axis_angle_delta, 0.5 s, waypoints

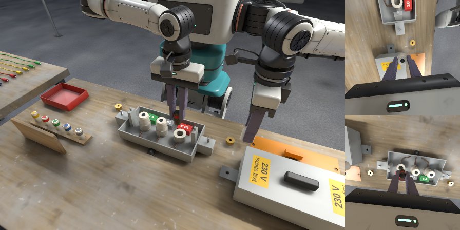R 421 109 127, 1 1 -100, 4 -100 -1, 20. L 412 317 134, 0 0 -100, -100 -9 0, 34. Base. Camera 807 294 521, -65 -34 -68, -45 89 -2

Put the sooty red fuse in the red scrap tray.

right position: 0.5 -12.2 2.3; rotation: -0.34 0.49 -0.80 1.0; gripper: 1.4
left position: 0.0 0.0 0.0; gripper: 2.4
base: 0.0 0.0 0.0
